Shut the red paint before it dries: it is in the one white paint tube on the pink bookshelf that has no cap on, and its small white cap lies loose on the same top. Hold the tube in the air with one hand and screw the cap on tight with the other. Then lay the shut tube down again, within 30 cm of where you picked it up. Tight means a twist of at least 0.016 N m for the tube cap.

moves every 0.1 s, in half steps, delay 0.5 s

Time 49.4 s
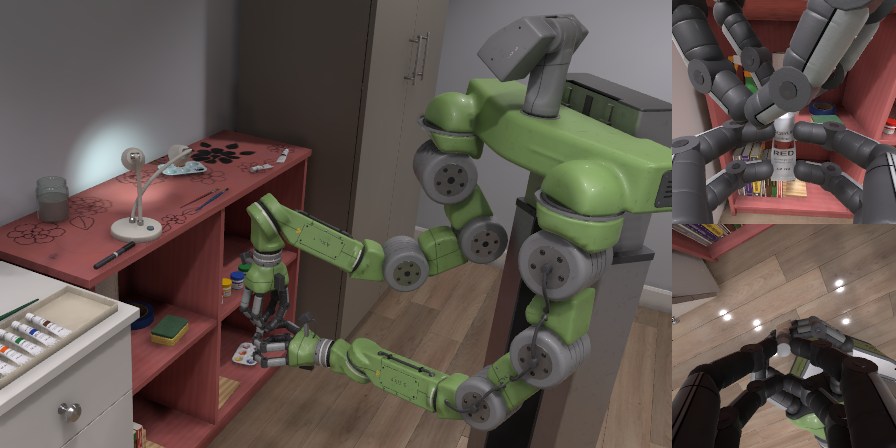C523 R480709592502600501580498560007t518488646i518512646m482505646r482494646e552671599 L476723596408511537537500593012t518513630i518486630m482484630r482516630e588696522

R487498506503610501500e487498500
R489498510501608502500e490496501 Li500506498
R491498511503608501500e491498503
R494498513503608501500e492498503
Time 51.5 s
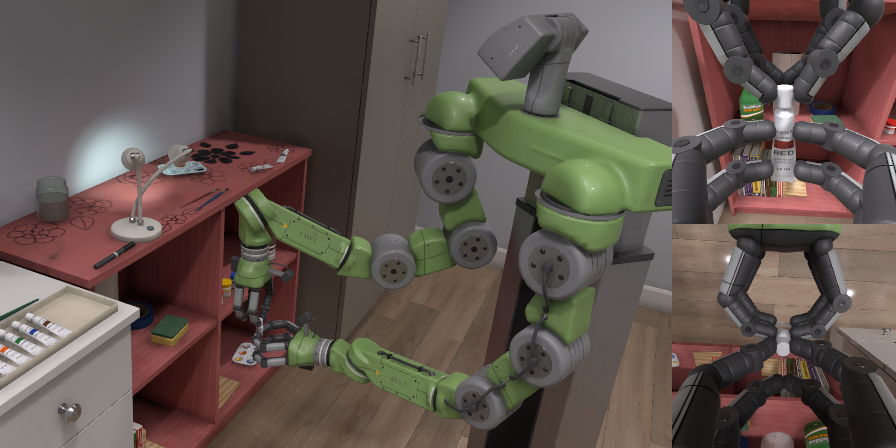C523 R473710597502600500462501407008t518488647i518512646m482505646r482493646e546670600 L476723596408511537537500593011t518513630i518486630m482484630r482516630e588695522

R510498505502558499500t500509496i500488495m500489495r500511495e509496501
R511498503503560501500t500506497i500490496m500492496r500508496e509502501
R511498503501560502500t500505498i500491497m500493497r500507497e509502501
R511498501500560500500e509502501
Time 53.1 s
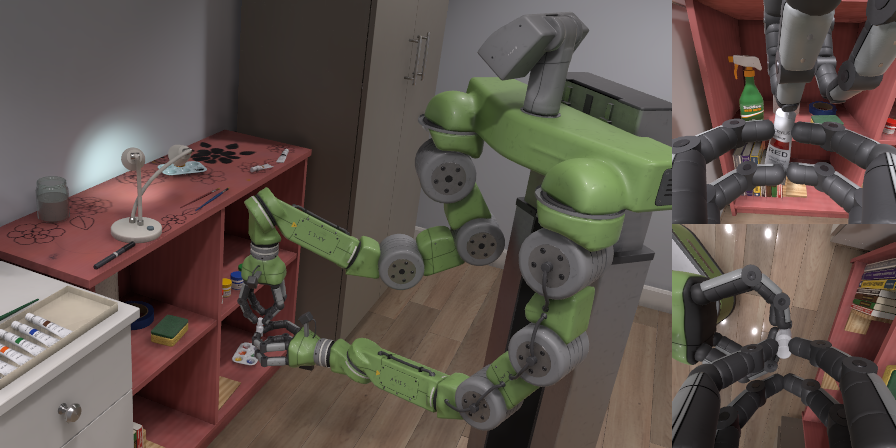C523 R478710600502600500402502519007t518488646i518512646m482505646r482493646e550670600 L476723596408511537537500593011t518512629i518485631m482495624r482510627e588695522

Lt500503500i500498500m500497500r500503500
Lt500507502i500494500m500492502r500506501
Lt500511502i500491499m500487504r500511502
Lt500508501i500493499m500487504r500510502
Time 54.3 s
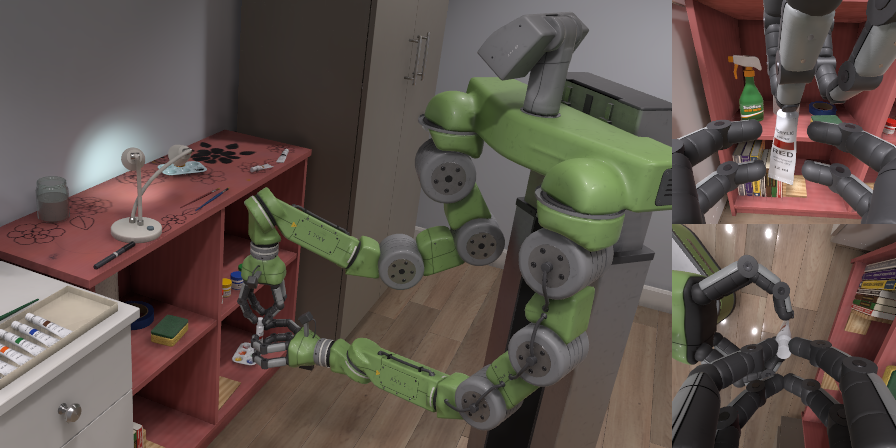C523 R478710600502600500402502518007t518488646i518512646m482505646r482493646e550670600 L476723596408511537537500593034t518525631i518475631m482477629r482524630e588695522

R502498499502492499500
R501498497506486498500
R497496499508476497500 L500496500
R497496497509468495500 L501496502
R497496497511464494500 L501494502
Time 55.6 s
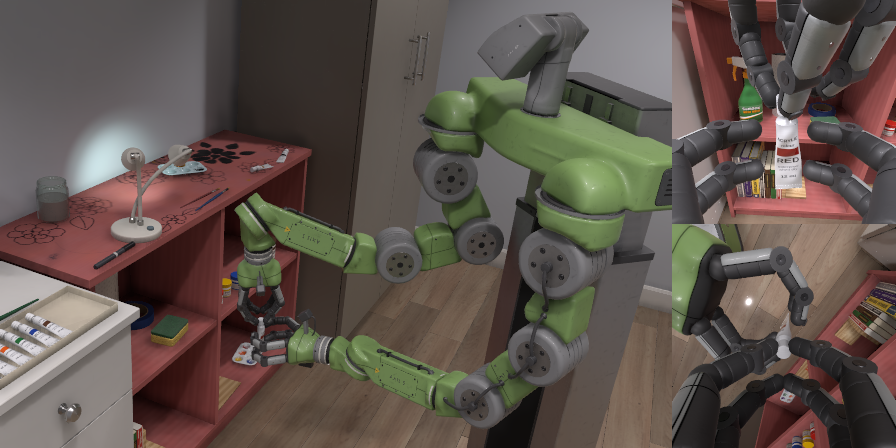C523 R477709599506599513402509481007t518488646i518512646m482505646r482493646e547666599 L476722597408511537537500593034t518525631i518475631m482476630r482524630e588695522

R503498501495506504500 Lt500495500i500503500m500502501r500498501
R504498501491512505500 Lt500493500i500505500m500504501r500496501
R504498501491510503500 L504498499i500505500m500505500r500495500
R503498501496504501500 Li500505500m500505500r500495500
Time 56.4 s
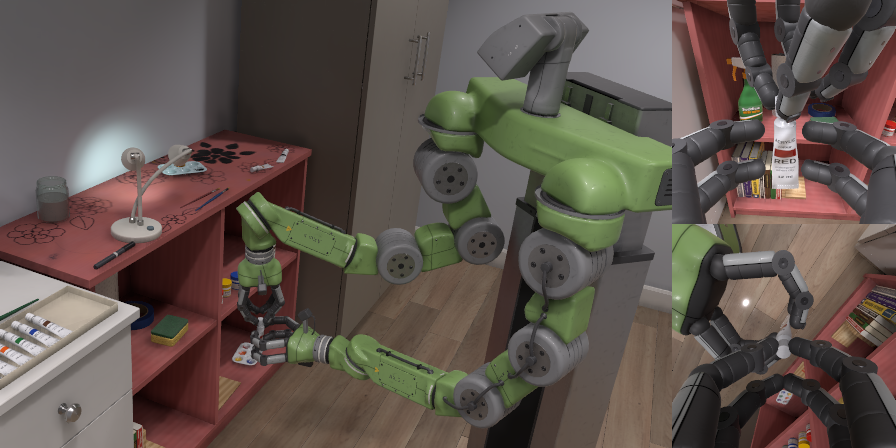C523 R477709599504599510402506482007t519489646i518512646m482505646r482493646e548666599 L476722597408511537537500593026t518520631i518478631m482478631r482522631e587695522

Lt500496499i500500499m500500499r500500499
R502498499 Lt500496499i500500499
Lt500500499i500504498m500504499r500495499
Lt500497497i500510495m500510496r500491496
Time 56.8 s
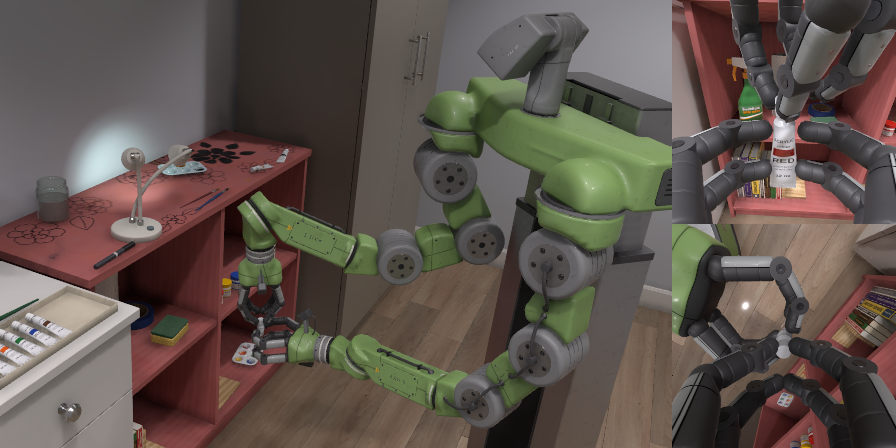C523 R477709599504599510402506483007t519489646i518512646m482505646r482493646e548667599 L476722597408511537537500593018t518517631i518484631m482483631r482517631e588695522

Rt500504498i500494498m500494498r500506498 Lt500494496i500515493m500514494r500487494
Rt500502499i500498499m500498499r500502499 Lt500493496i500513493m500513493r500487493
R502496499t500499500i500501500m500501500r500499500
R501496502494500502500t500499500i500502500m500501500r500499500 Li500511495m500511494
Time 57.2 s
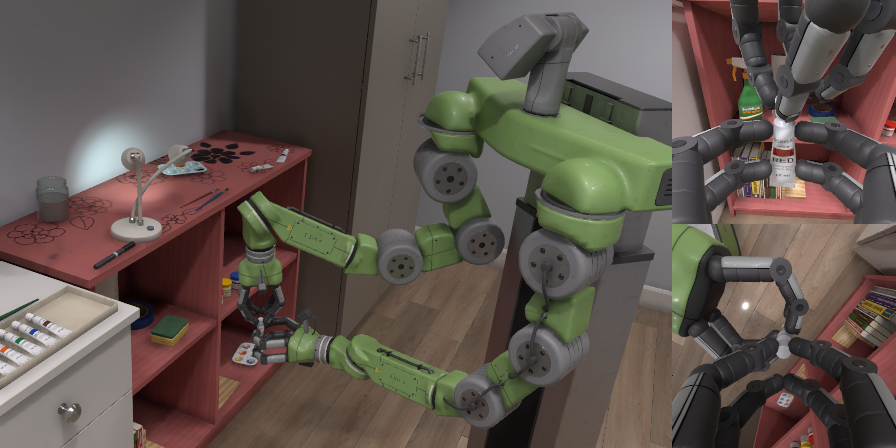C523 R477709599504599510402506482007t519489646i518512646m482505646r482493646e548667599 L476722597408511537537500593015t518515631i518484631m482483631r482517631e588695522

R499498504489494504500t500498500i500502500m500502500r500498500
R497502505484470503500t500498500i500503500m500502500r500498500
R493500504484440501500t500495500i500506500m500507500r500493500
R489500499490412501500t500495500i500504500m500510500r500492500e491498503
R489498491494398502500t500497500e489500499
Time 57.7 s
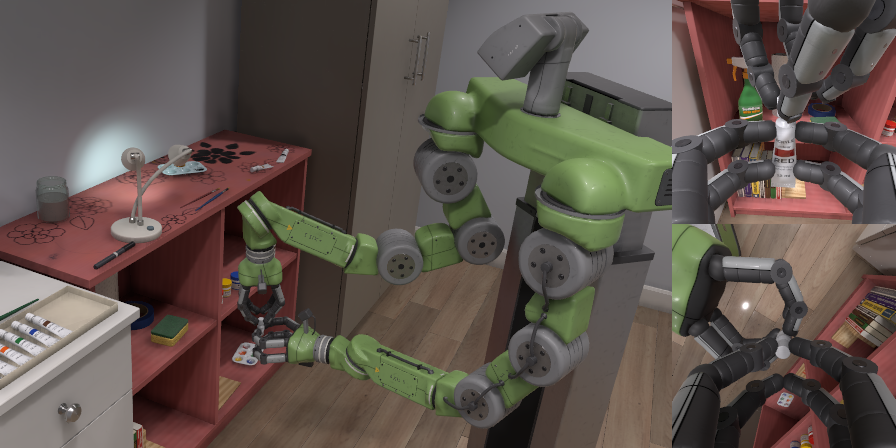C523 R477709599504599510402506482009t519488646i518512646m482506646r482492646e548667599 L476722597408511537537500593011t518514630i518487630m482485630r482516630e588695522

R491498486499390503500t499500500r500496501e491500497
R493496485499390503500e491498497
R497498484499388503500e494498496
R498498482499390503500r500499500e497498497
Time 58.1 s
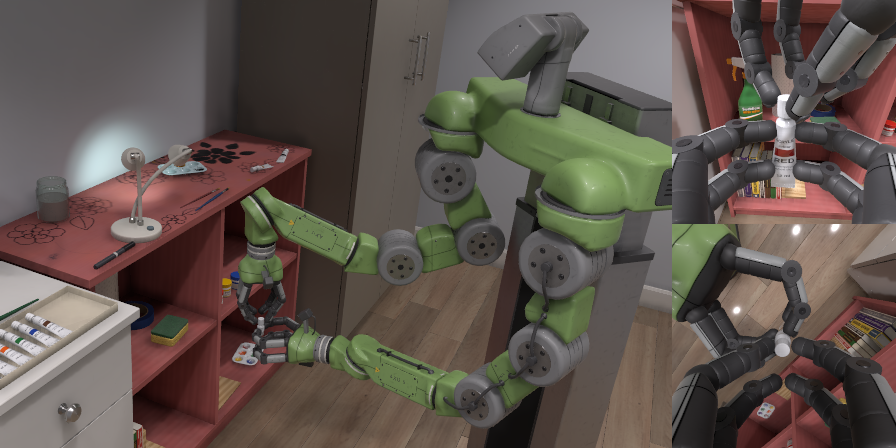C523 R476710600502600499411501455017t519483647i518517646m482510646r482488646e548667601 L476722597408511537537500593011t518514630i518488630m482485630r482515630e588695522

R501498483499402503500m500501500e499500496
R502498487498420501500e499502498
R504498492500452500500
hold
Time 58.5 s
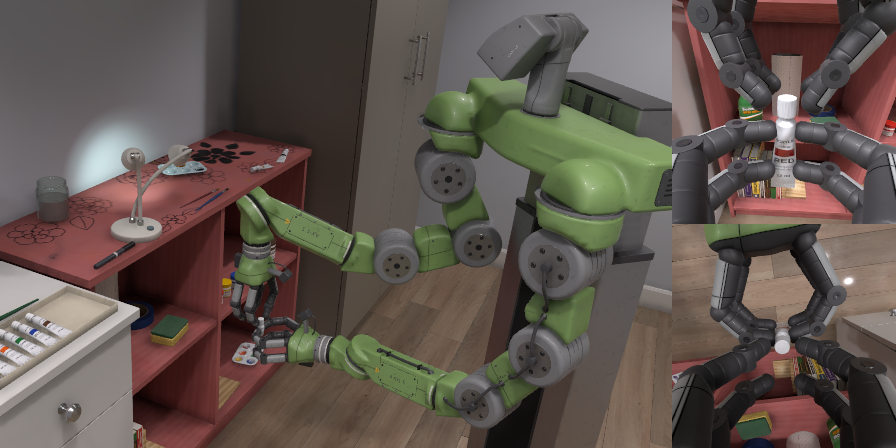C523 R473709598501600499459499409020t518482647i518518646m482517646r482483647e547667600 L476722597408511537537500593011t518514630i518488630m482485630r482515630e588695522

hold
hold
R502502499499500498500t500505500i500495500m500496500r500505500
R503504501499500496500
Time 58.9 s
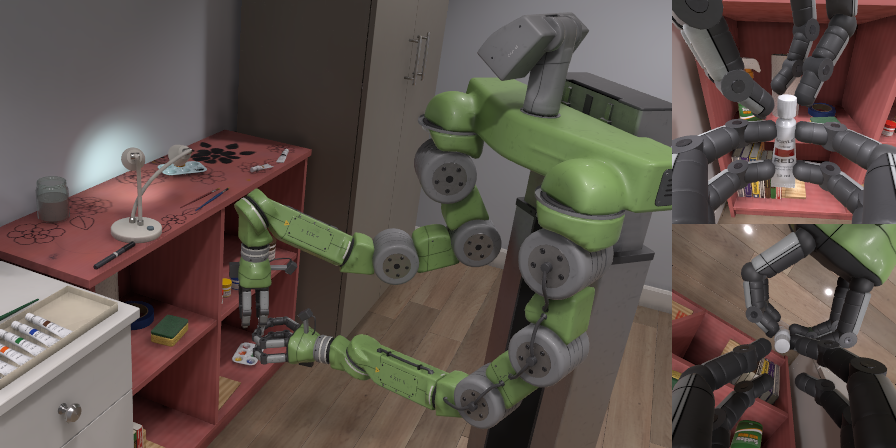C523 R473709595502600498532498405020t518482647i518518646m482518646r482482647e546667600 L476722597408511537537500593011t518514630i518488630m482485630r482515630e588695522

R503502501499500496500t500505500m500496500r500505500
Rt500505500i500495500m500496500r500505500
Rt501500500i500495500m500496500r500505500
R502498499500502500500i500500499m500496500r500505500
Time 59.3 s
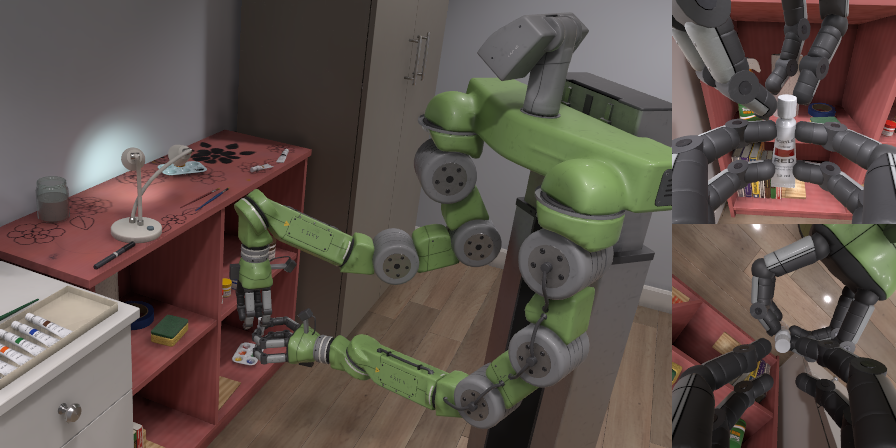C523 R473710595502600499535498406018t518483647i518517646m482518646r482483647e546667600 L476722597408511537537500593011t518514630i518488630m482485630r482515630e588695522

R501498502500518500500t500500499i500500499m500496500r500505500 Lt500495497m500512493
R499500504502534499500m500496500r500505500
R500500506502550499500m500495500r500504500
R501498508502558499500m500495500
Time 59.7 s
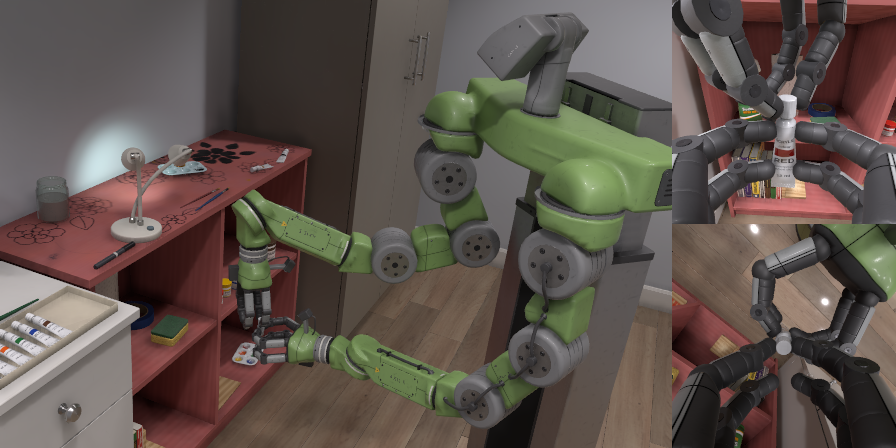C523 R473710595504600498535497406010t518487647i518513647m482513646r482489647e546667600 L476722597408511537537500593011t518514630i518488630m482485630r482515630e588695522

R501498510502562499500t500502499i500497499m500497499r500504498
R503498509502560499500t500508497i500490496m500491495r500511494
R504498507504552499500t500512495i500483492m500484491r500518490e501500502
R504498505502540499500t500514494i500481491m500482490r500520489e500494500 Le500504500
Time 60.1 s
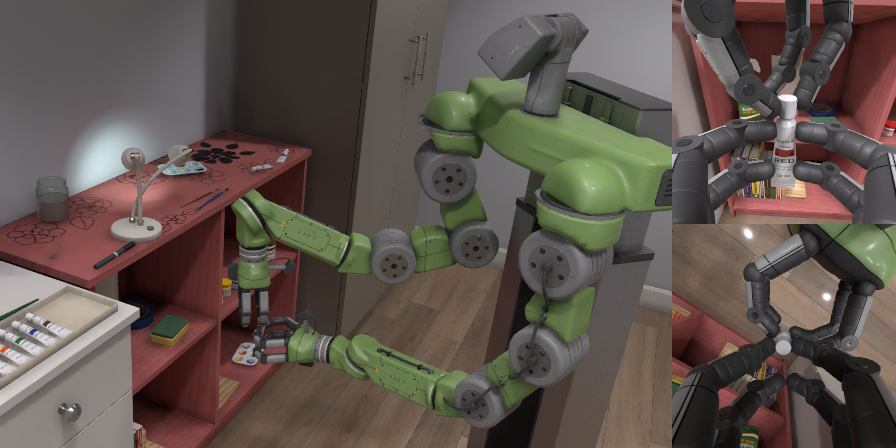C523 R473710596504600498519497402011t518486647i518514646m482509646r482494647e545667600 L476722597408511537537500593011t518514630i518488630m482485630r482515630e588695522

R503498501502522499500
Ri500482492
R501496497500500500500t501508497i500488496m500488495r500513494
R502498499t501505498i500493498m500493497r500508497
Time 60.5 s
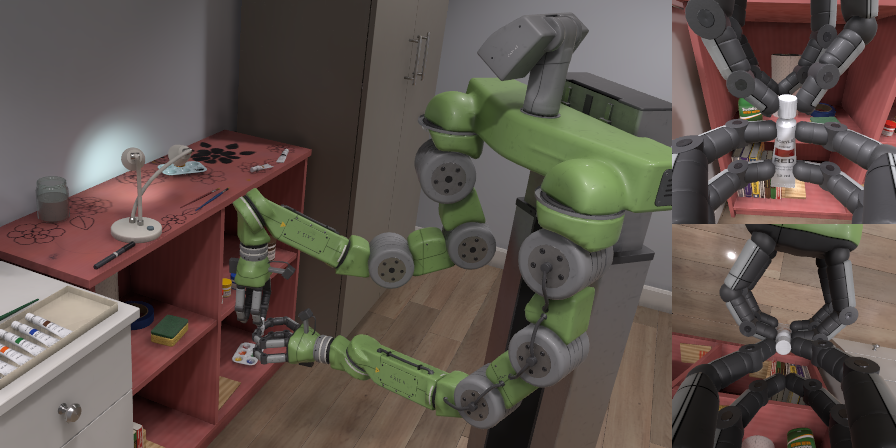C523 R473710598504600498472499404008t518488646i518512646m482507646r482495646e545670600 L476722597408511537537500593011t518514630i518488630m482485630r482515630e588695522

Rt501506498i500491497m500491496r500510496 Lt500496498i500508496m500509494r500490495
Rt500510496i500486494m500487493r500515493 Lt500499500i500503499m500503499r500496499
Lt500501500i500499500m500499500r500501500
Rm500486493 Lt500501500i500499500m500499500
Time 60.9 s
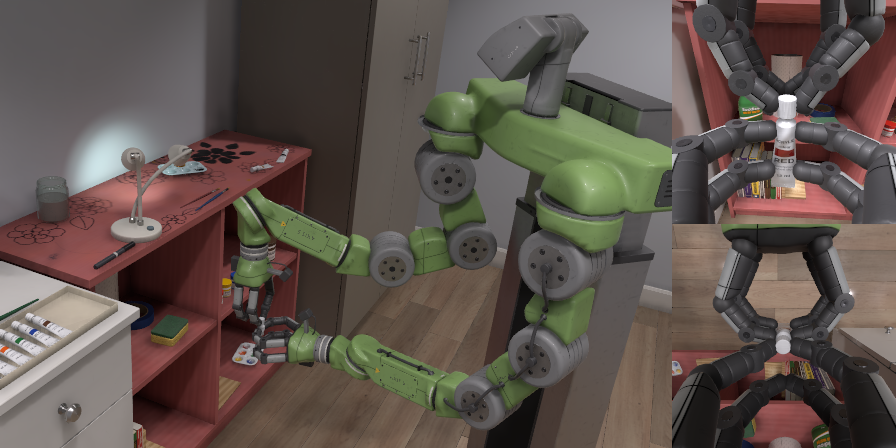C523 R473710598504600498463500407007t518488646i518512645m482506646r482496646e545669600 L476722597408511537537500593011t518514630i518488630m482485630r482515630e588696522

Lt500502500i500499500m500498500r500502500
Lt500502500i500498500m500498500r500503500
Lt500506500i500493499m500494500r500506500
Lt500510501i500488499m500491500r500509500
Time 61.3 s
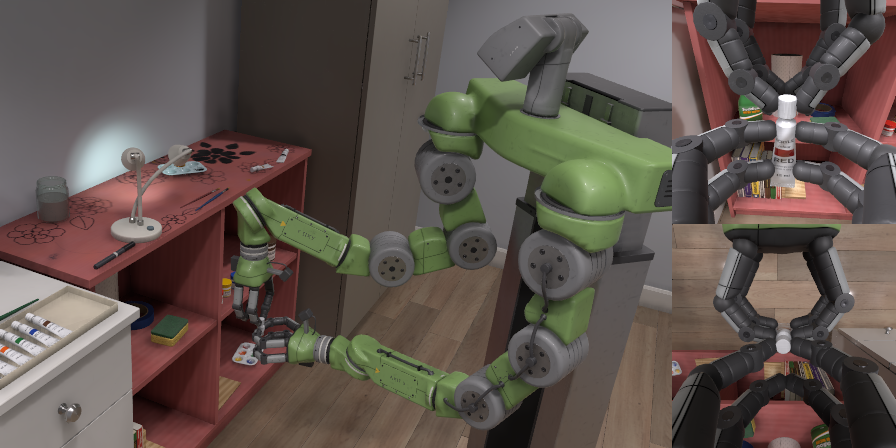C523 R473710598504600498463500407008t518488646i518512646m482507646r482496646e545669600 L476722597408511537537500593013t518515630i518487631m482484631r482516630e588696522

Lt500508501i500490500
Lt500504500
hold
hold
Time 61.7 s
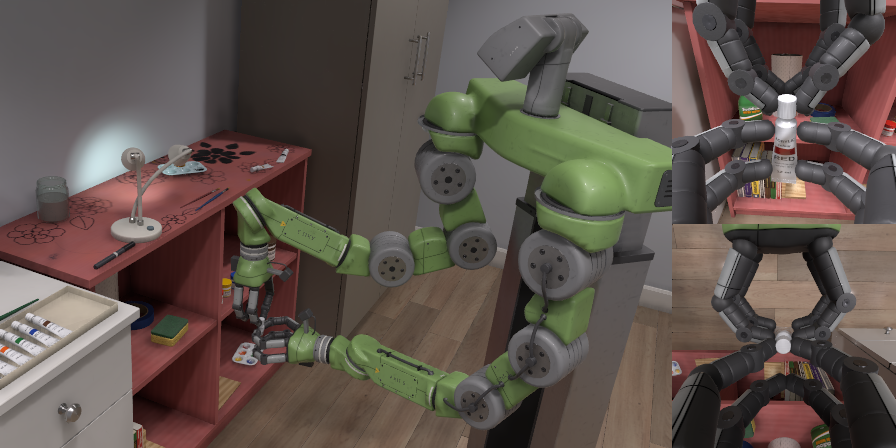C523 R473710598504600498463500407008t518488646i518512646m482507646r482496646e545669600 L476722597408511537537500593019t518518630i518484631m482482631r482519630e588696522

hold
hold
L506498498
L526496489
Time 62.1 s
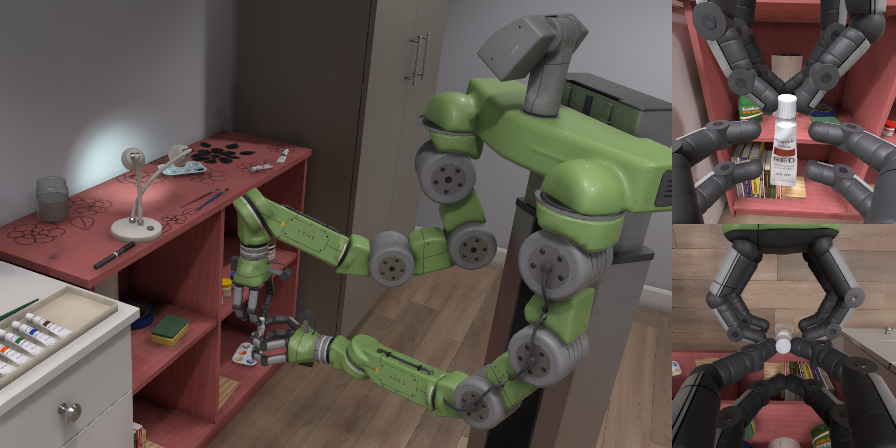C523 R473710598504600498463500407008t518488646i518512646m482507646r482496646e545669600 L476722597408511537537500593036t518526631i518474630m482475631r482526630e588696522

R503492508501502504500 L547492482
R501472542508506516500 L549492482
R501450578513512532500 L535492486
R501436599517516539500 L518496492
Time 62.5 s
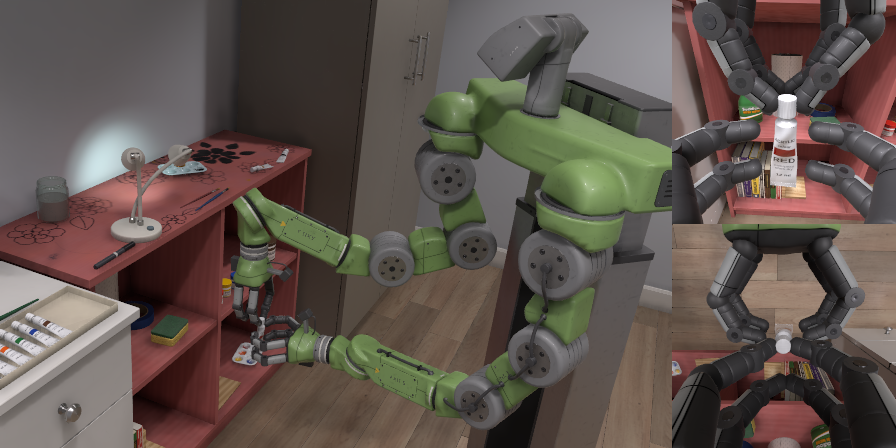C523 R473710598504600498463500407008t518488646i518512646m482507646r482496646e545669600 L476722597408511537537500593036t518526630i518474631m482474631r482526630e588696522

R503436602519516538500t500512495i500483493m500483492r500518491
R501436603522516539500t500514493i500480490m500480489r500521488
R500436601523516539500t500516492i500477488m500477487r500523486
R500436601525516538500t500518491i500474486m500474485r500526484
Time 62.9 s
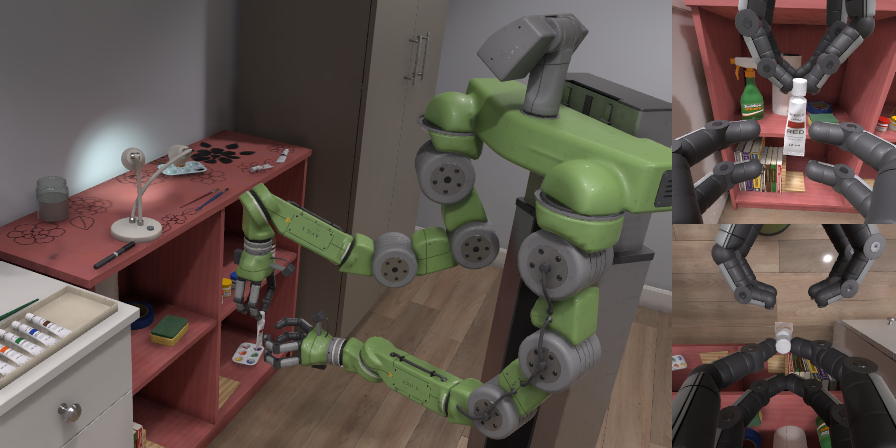C523 R473705606493600503459499409008t518488646i518512646m482507646r482496646e549671601 L484721593408511537537500593036t518526630i518474631m482474631r482526630e594696516

R500438601525518538500t500520490i500471485m500471483r500528482
R502438601525518538500t501521489i500470484m500470482r500530481
R501438599527516537500
R501440599529516535500
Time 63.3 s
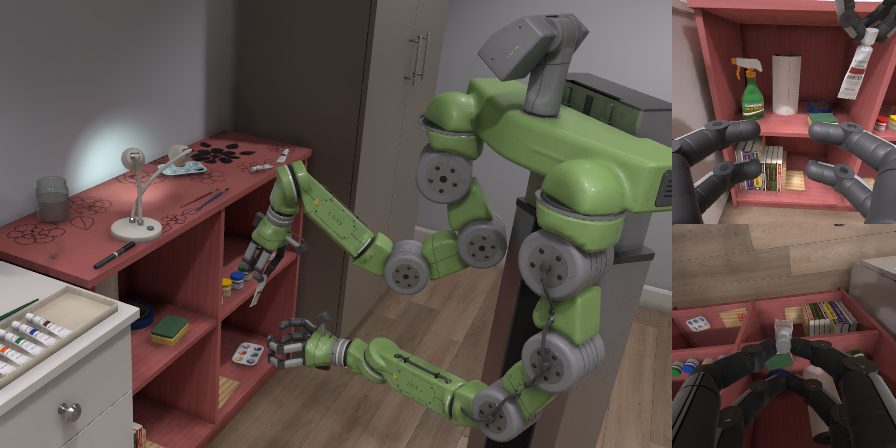C523 R472694626470594516451499413007t518489646i518512646m482507646r482496646e555674603 L485721593408511537537500593036t518526630i518474631m482474631r482526630e595696516

R499440597530518534500
R499442597530518534500
R499442597530516534500
R499442597532516533500
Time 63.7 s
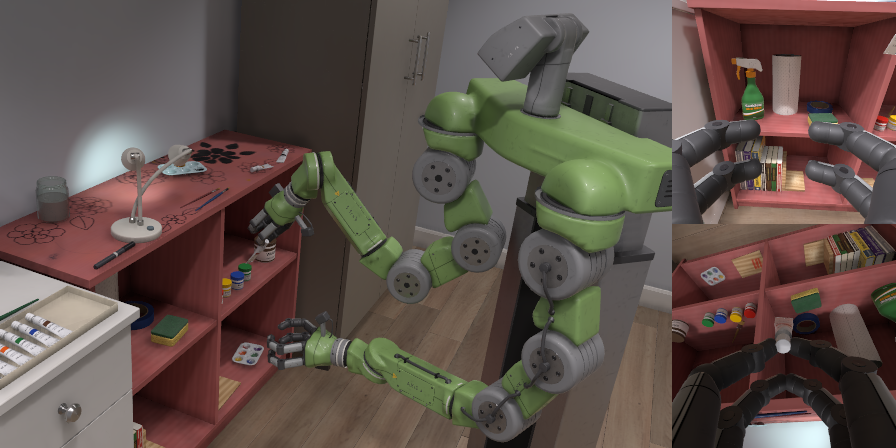C523 R472679650447576538440499420006t519489646i518511646m482506646r482497646e559682604 L485721593408511537537500593036t518526630i518474631m482474631r482526630e595696516

R496444596534516533500
R494446597534516531500
R490454596532516527500
R469478597523512520500
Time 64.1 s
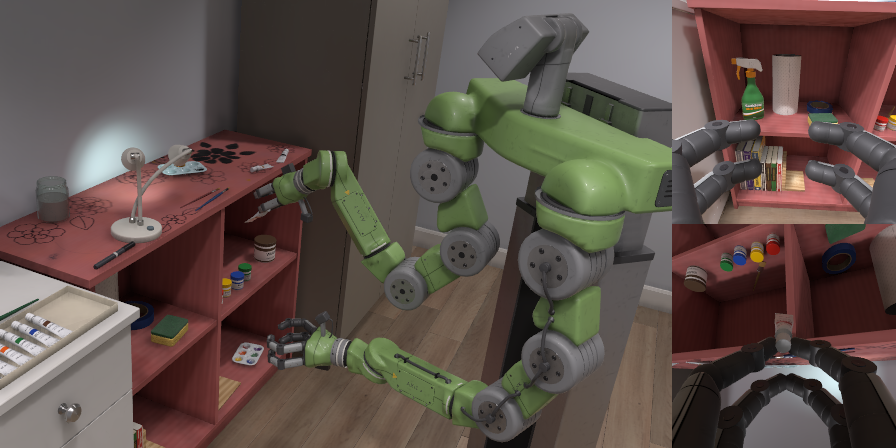C523 R471666671438552559431499428006t519489646i518511646m482506646r482497646e558687605 L485721593408511537537500593036t518526630i518474631m482474631r482526630e595696516

R448506596512506511500
R434528592506502504500
R433542584
R449554561
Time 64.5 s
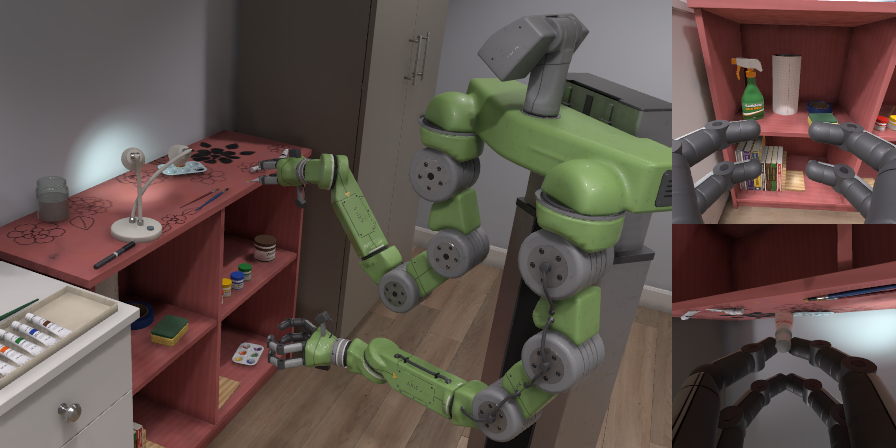C523 R470656690437527573424500435006t519489646i518511646m482506646r482497646e556689608 L485721593408511537537500593036t518526630i518474631m482474631r482526630e595696516

R468558536
R481552519
R487538513t499519490i501475486m500474484r500526483
R494526506t499512494i501484492m500482491r500518490
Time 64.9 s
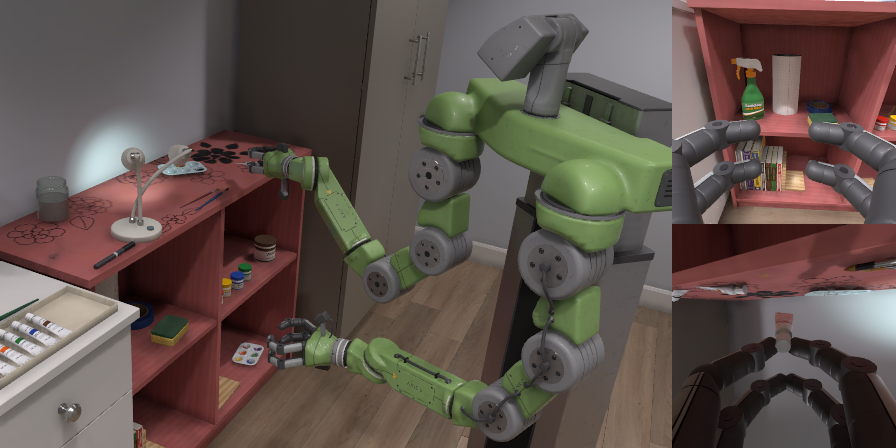C523 R460657709439516577422500438006t519489646i518511646m482506646r482497646e548690617 L485721593408511537537500593036t518526630i518474631m482474631r482526630e595696516

R499516503t499509496i501488495m500486494r500514493
R502510499i501487495
R504506499i501487494
Ri501486494
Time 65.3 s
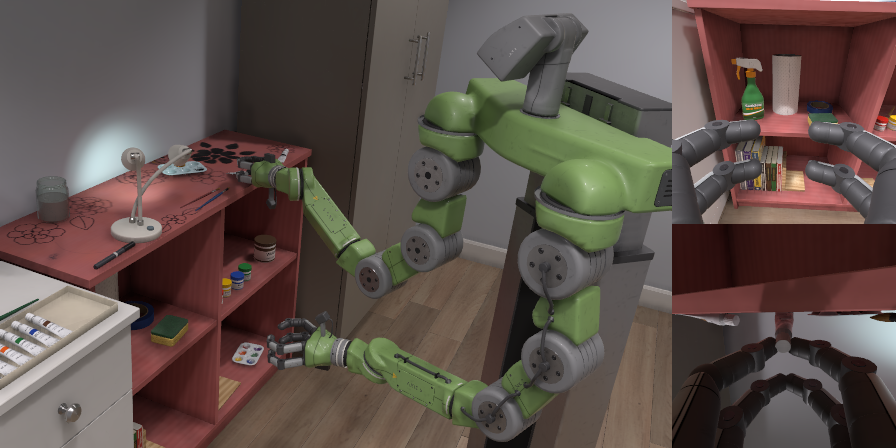C523 R453668717438515577422500438006t519489646i518511646m482506646r482497646e544689621 L485721593408511537537500593036t518526630i518474631m482474631r482526630e595696516

R502500499
hold
hold
Rt500507497i501489496m500489495r500511495
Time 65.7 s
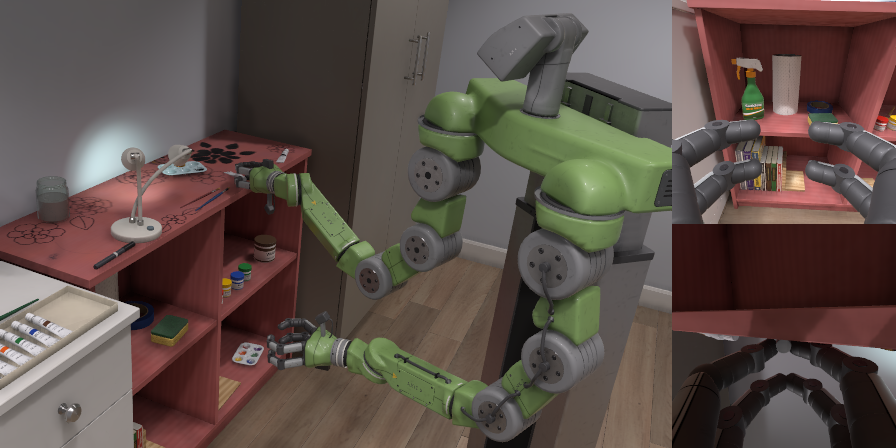C523 R452672718438515577422500438007t518489646i518512646m482507646r482496646e544690621 L485721593408511537537500593036t518526630i518474631m482474631r482526630e595696516

Rt500502499i500496499m500496498r500504498
Rt500499500i500501500m500501500r500499500
Rt500499500i500501500m500501500r500499500
Rt500499500i500502500m500502500r500498500
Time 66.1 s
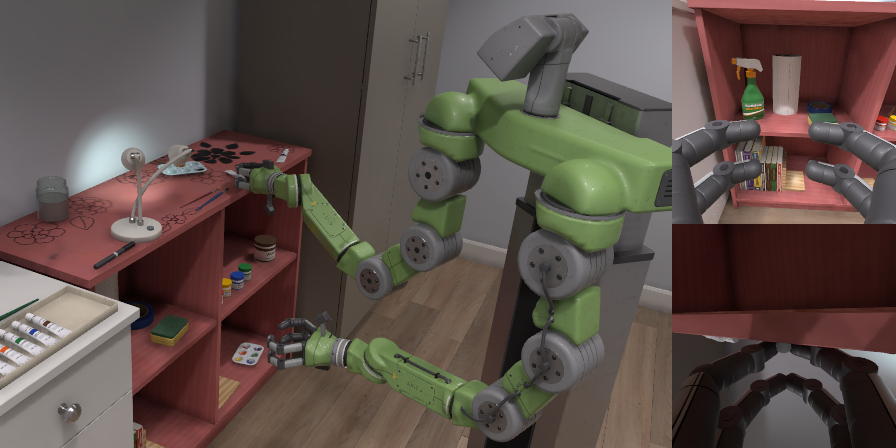C523 R453672718438516577422500438007t518489646i518512646m482507646r482496646e544690621 L485721593408511537537500593036t518526630i518474631m482474631r482526630e595696516

Rt500498500i500502500m500502500
Rt500494500i500506500m500507500r500493500
Rt500489500i500510500m500513500r500484500
Rt501492500i500508500
Rt501496500i500504500r500489500
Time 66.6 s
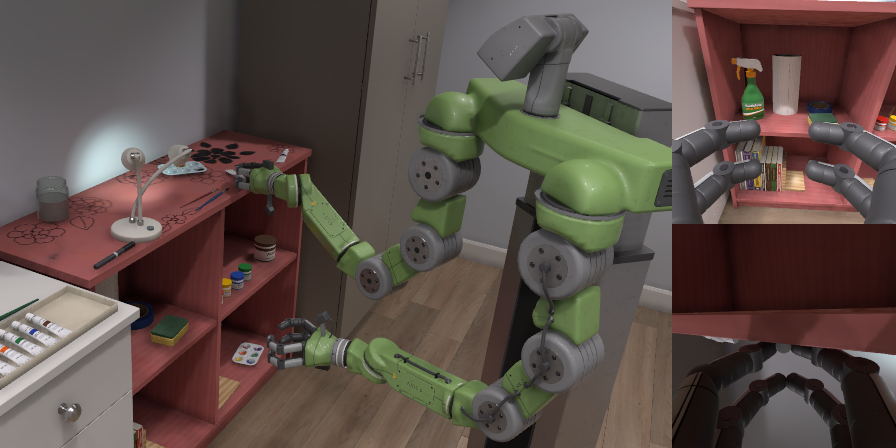C523 R452672718438516577422500438011t518487646i518514647m482509647r482494647e544690621 L485721593408511537537500593036t518526630i518474631m482474631r482526630e595696516

hold
hold
hold
R503496497
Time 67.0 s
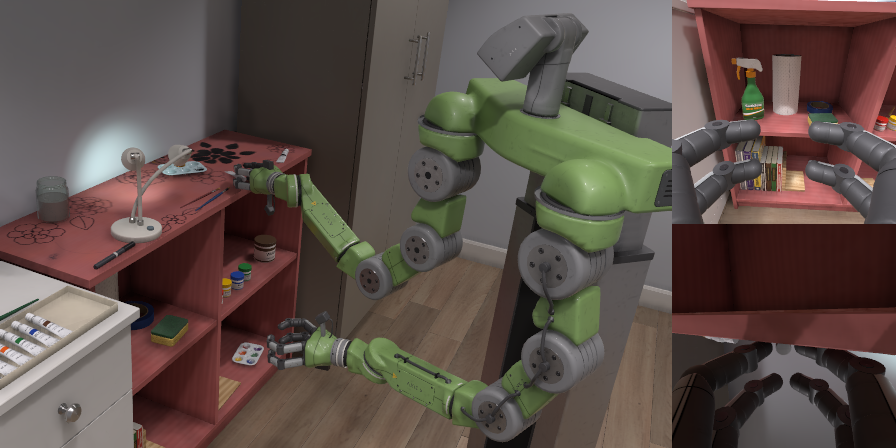C523 R452672718438516577422500438026t518479646i518521647m482517647r482485647e544690621 L485721593408511537537500593036t518526630i518474631m482474631r482526630e595696516

R504494494
R511490488
R520484478
R535466459
R548450442
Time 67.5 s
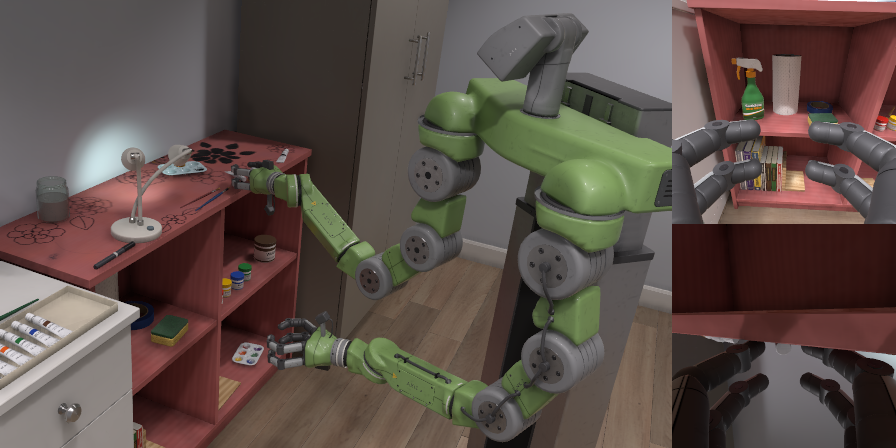C523 R452672718438516577422500438030t519477646i518523647m482523647r482477647e544690621 L485721593408511537537500593036t518526630i518474631m482474631r482526630e595696516

R555438431
R555436431
R544448447
R531466466
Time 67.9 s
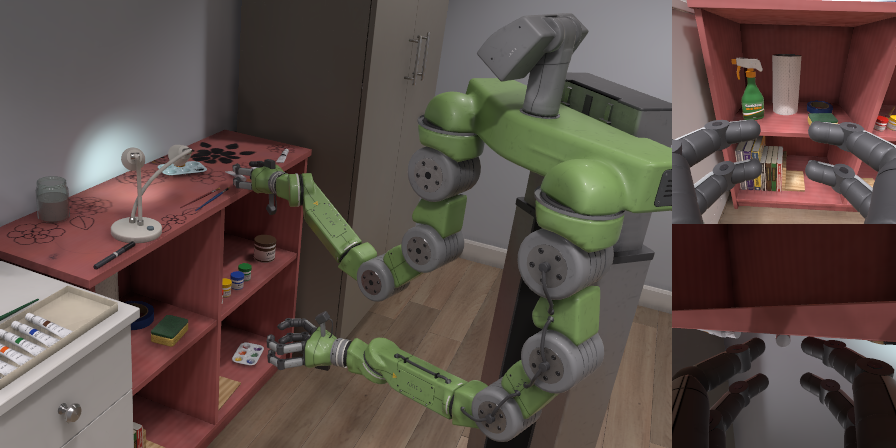C523 R454671716438516577422500438030t519477646i518523647m482523647r482477647e545691619 L485721593408511537537500593036t518526630i518474631m482474631r482526630e595696516

R515484482
hold
hold
R502496499
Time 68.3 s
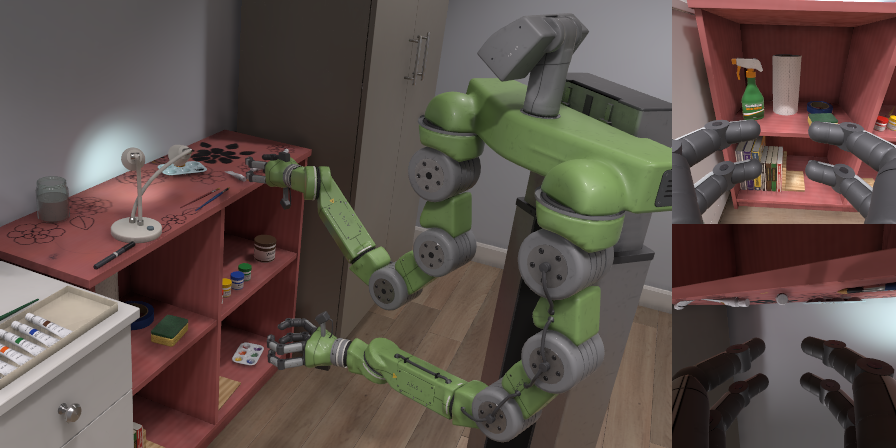C523 R466658701438516577422500438030t519477646i518523647m482523647r482477647e553691611 L485721593408511537537500593036t518526630i518474631m482474631r482526630e595696516

R502496499
hold
hold
hold
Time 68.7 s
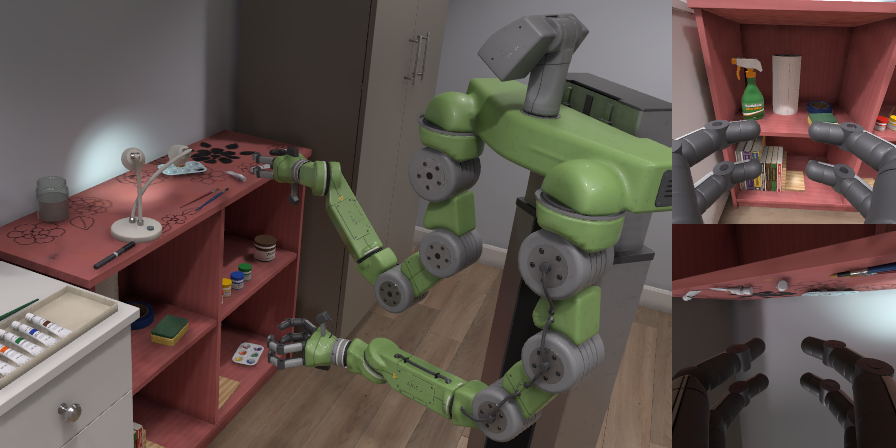C523 R468655698438516577422500438030t519477646i518523647m482523647r482477647e554691610 L485721593408511537537500593036t518526630i518474631m482474631r482526630e595696516

hold
hold
hold
hold
hold
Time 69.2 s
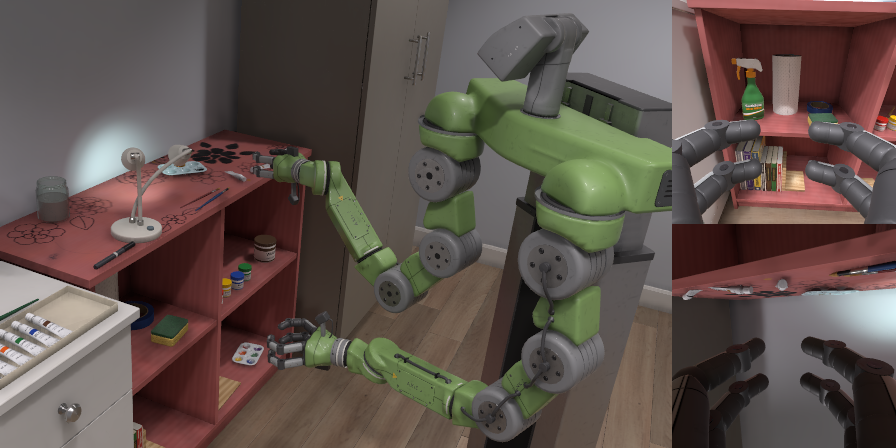C523 R468655698438516577422500438030t519477646i518523647m482523647r482477647e554691610 L485721593408511537537500593036t518526630i518474631m482474631r482526630e595696516

hold
hold
hold
hold
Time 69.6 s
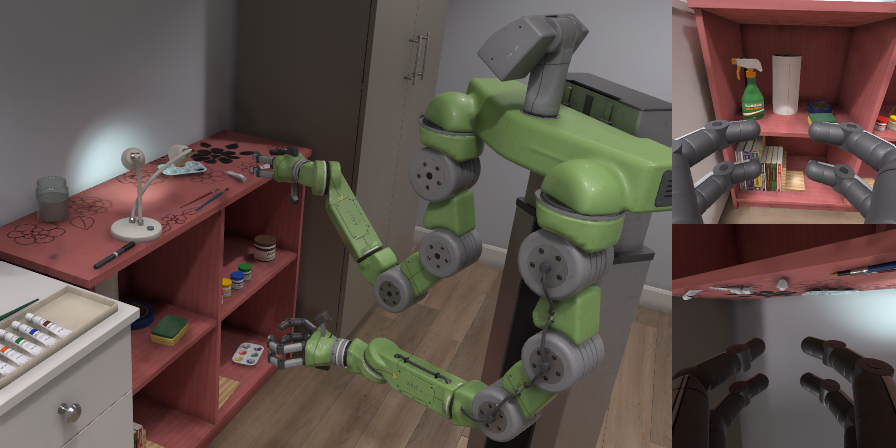C523 R468655698438516577422500438030t519477646i518523647m482523647r482477647e554691610 L485721593408511537537500593036t518526630i518474631m482474631r482526630e595696516

done
